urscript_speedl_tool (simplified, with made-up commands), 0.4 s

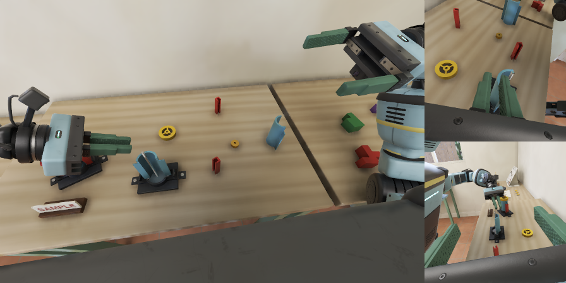R 193 137 263, -99 7 -16, -17 -14 98, 110. L -196 294 205, 79 52 33, 37 2 -93, 13. Base. Head -8 54. Camera 446, 0 81 59, 100 0 0

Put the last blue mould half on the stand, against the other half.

right: speedl(in_tool([-0.055, 0.007, -0.001, -0.13, -0.10, 0.03]), a=5)
right: rq_move(93)
left: speedl(in_tool([0.002, -0.019, -0.068, 0.13, 0.00, -0.08]), a=5)
left: rq_move(225)
set_base([0.000, 0.000, 0.000])
set_head([0.00, 0.00])
